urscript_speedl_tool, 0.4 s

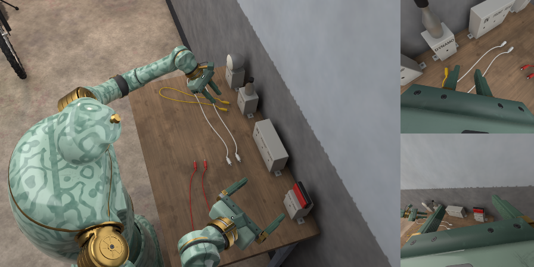R 145 792 331, 71 25 66, 67 4 -74, 110. L 62 1105 907, 61 74 -28, -51 10 -86, 34. Base. Camera 1226, 0 84 55, 100 0 0

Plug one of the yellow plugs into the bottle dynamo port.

speedl(in_tool([0.000, 0.000, 0.000, 0.00, 0.00, 0.00]), a=5) # right
rq_move(0) # right
speedl(in_tool([-0.065, -0.074, 0.118, 0.14, -0.24, -0.46]), a=5) # left
rq_move(175) # left
set_base([0.000, 0.000, 0.000])
